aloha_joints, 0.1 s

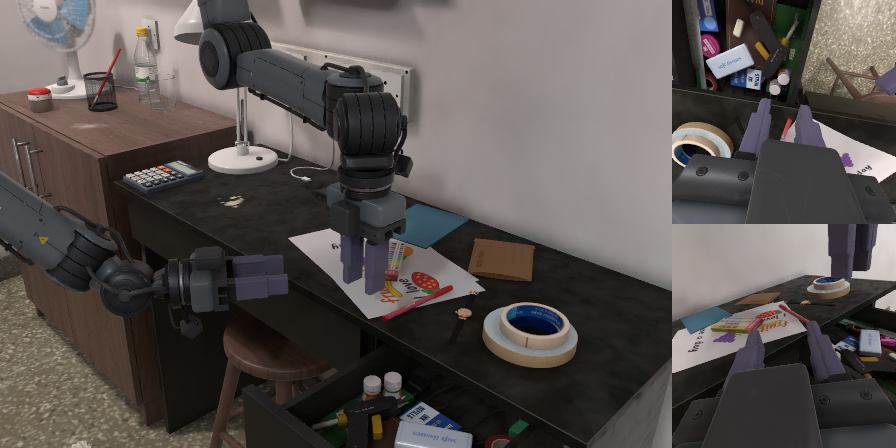R joints 2 6 -66 52 18 40 16, 336 118 199, 61 79 0, 79 -61 0, 50. L joints 12 -2 -8 78 -31 -91 -56, 483 136 240, 0 0 -100, -100 9 0, 30. Torso joints 578. Base. Camera 953 -455 660, -60 68 -41, 75 66 0
[0.215, -0.041, -0.146, 1.366, -0.540, -1.589, -0.969, 0.32, 0.043, 0.098, -1.149, 0.908, 0.313, 0.690, 0.287, 0.53, 0.578, 0.000, 0.000, 0.000]

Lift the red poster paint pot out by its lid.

[0.212, -0.052, -0.128, 1.392, -0.562, -1.617, -0.964, 0.32, 0.039, 0.125, -1.161, 0.969, 0.321, 0.654, 0.288, 0.53, 0.556, 0.000, 0.000, 0.000]
